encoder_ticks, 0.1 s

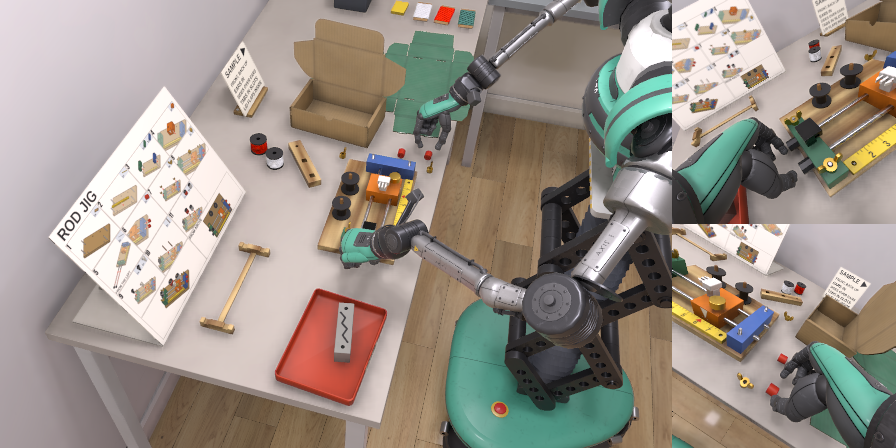R joints 28 70 -68 111 25 -30 69, 395 -231 41, -3 25 -97, 100 6 -1, 16, tips 15 25 125, 15 69 126, 7 44 75, -10 40 66, -21 39 60. L joints 32 51 -60 95 42 -36 42, 480 171 45, -5 -25 -97, -99 17 1, 15, tips 15 -26 124, 15 -68 125, 7 -44 75, -10 -40 66, -21 -39 59. Torso joints 378. Base. Camera 336 1060 1157, 15 -65 -75, -97 -23 1
2361,2843,1275,3312,2331,1709,2833,16,15,25,125,15,69,126,7,44,75,-10,40,66,-21,39,60,2413,2628,1366,3132,2527,1634,2528,15,15,-26,124,15,-68,125,7,-44,75,-10,-40,66,-21,-39,59,378,0,0,2048

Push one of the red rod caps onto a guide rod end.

2320,2830,1307,3324,2255,1666,2929,16,15,25,125,15,69,126,6,43,74,-10,41,66,-21,39,60,2413,2628,1366,3132,2527,1634,2528,15,15,-26,124,15,-68,125,7,-44,75,-10,-40,66,-21,-39,59,378,0,0,2048
